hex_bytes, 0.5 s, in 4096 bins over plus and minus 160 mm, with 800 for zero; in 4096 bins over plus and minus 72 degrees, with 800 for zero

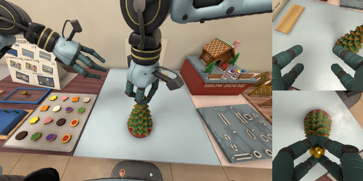R 19 229 184, 0 100 0, -71 0 -70, 0, tips 19 -5 131, 19 5 131, -19 6 130, -19 -5 129. L -140 196 301, 67 72 20, 30 0 -96, 48, tips 19 32 131, 19 -33 131, -19 -33 131, -19 33 131. Base. Head 3 47. Camera 461, 0 73 68, 100 0 0

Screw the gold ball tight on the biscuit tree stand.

8008008007FB8037CEFF0800800800800800800800800800800800800800800800800800800906800800800800800800800800800800800800800800800800800
